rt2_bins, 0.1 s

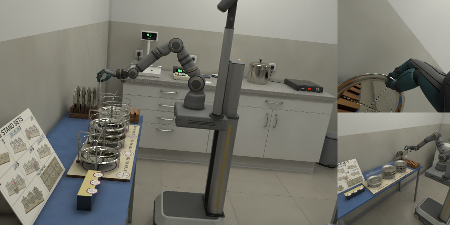R 664 -9 1061, 69 -1 -72, 72 0 69, 0, tips 13 31 105, 23 41 105, 4 45 106. Base. Camera 329 2054 1511, -5 -96 -29, -99 3 10

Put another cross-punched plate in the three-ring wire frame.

0 125 137 138 127 130 130 255 128 128 128 128 128 128 128 128 128 128 128 128
